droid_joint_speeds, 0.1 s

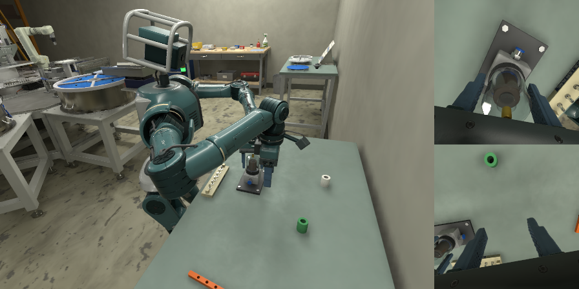R joints 133 80 -116 115 -77 102 -124, 361 -379 218, 0 0 -100, -37 -93 0, 62. L joints 91 -8 -95 84 92 -85 -8, 363 -134 89, 0 1 -100, -98 18 0, 64. Torso joints 424. Base. Camera 194 -926 645, 3 87 -49, 100 -6 -5

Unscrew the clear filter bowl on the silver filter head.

[0.00, 0.00, 0.00, 0.00, 0.00, 0.00, -0.01, 0.43, -0.04, -0.01, 0.04, 0.01, -0.10, -0.05, -1.98, 0.42, 0.000, 0.000, 0.000, 0.00]
